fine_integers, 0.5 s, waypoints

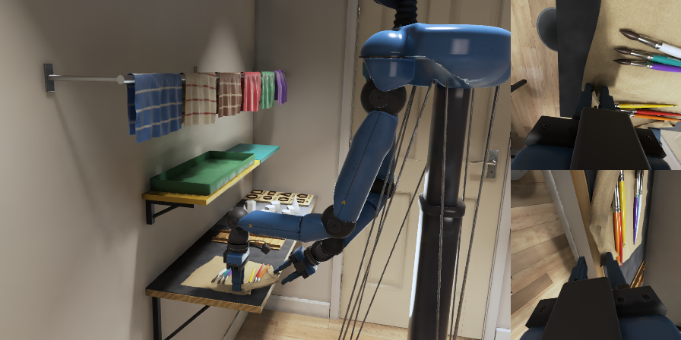R 375 -23 755, 78 -2 -63, 63 -2 78, 37. L 486 139 780, 0 0 -100, -2 -100 0, 18. Base. Camera 106 1441 1468, 24 -95 -22, -97 -25 2
37513,-2305,75471,17087,16646,8016,3661,48583,13933,77979,-31408,308,-2,1769,0,0,0

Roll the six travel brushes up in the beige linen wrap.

37645,-2451,76114,17158,16747,7857,1597,48597,13930,77960,-31406,313,5,531,-1,1,1
